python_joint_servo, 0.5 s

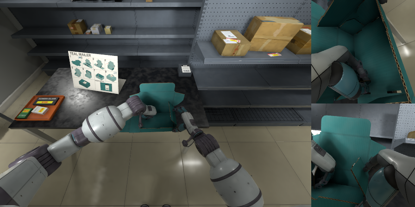R joints 2 28 -16 123 7 -28 44, 554 -124 817, 44 48 -76, 88 -9 46, 107, tips 20 -6 153, 29 122 154, 6 121 155. L joints 49 34 -56 107 29 -69 -13, 619 70 754, 21 35 -91, -46 86 22, 0, tips 22 -45 153, 34 -63 153, 6 -61 152. Torso joints 510. Base. Head 0 52. Camera 168 -2 1474, 62 0 -78, 0 -100 0
right.servo_j([0.042, 0.486, -0.273, 2.143, 0.116, -0.484, 0.771])
right.gripper.move(0.107)
right.move_thumb(0.020, -0.006, 0.153)
right.move_index(0.029, 0.122, 0.154)
right.move_middle(0.006, 0.121, 0.155)
left.servo_j([0.851, 0.592, -0.978, 1.876, 0.508, -1.203, -0.230])
left.gripper.move(0.000)
left.move_thumb(0.022, -0.045, 0.153)
left.move_index(0.034, -0.063, 0.153)
left.move_middle(0.006, -0.061, 0.152)
torso.move(0.510)
base.move(0.000, 0.000, 0.000)
head.move(0.000, 0.902)

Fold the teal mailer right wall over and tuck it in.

right.servo_j([0.135, 0.546, -0.314, 2.136, 0.240, -0.679, 0.836])
right.gripper.move(0.101)
right.move_thumb(0.022, 0.000, 0.154)
right.move_index(0.030, 0.120, 0.155)
right.move_middle(0.006, 0.119, 0.155)
left.servo_j([0.851, 0.588, -0.986, 1.857, 0.514, -1.197, -0.242])
left.move_thumb(0.026, -0.084, 0.135)
left.move_index(0.029, -0.046, 0.144)
left.move_middle(0.007, -0.053, 0.148)
torso.move(0.509)
